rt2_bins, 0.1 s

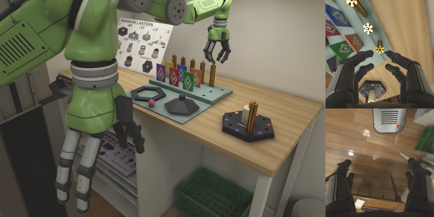R 362 -140 225, 0 0 -100, 0 100 0, 126, tips 18 -74 147, 18 74 147, -18 74 147, -18 -74 147. L 289 753 160, 0 1 -100, 70 72 0, 28, tips 19 22 146, 18 -22 146, -18 -22 146, -18 22 146. Base. Camera 586 -384 501, -40 79 -46, 89 45 1

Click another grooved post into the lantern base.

0 128 128 128 128 128 128 0 128 128 128 128 128 128 128 128 128 128 128 128 128 128 123 128 128 128 199 128 128 128 128 128 128 128 128 128 128 128 128 128 128 128
